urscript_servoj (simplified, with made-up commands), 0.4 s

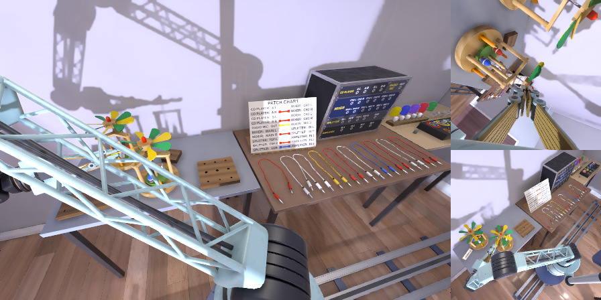R joints -23 54 92 -54 105 34, 726 12 254, -25 -96 -10, 45 -20 87, 1. Torso joints 42. Base. Camera 33 144 721, 48 -60 -64, -78 -62 0
servoj([-0.4075, 0.9455, 1.6111, -0.9477, 1.8318, 0.5942])
rq_move(253)
set_torso([0.042])
set_base([0.000, 0.000, 0.0000])

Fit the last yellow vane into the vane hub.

servoj([-0.3982, 0.9353, 1.6291, -0.9490, 1.8118, 0.5968])
rq_move(255)
set_base([0.000, 0.000, 0.0003])
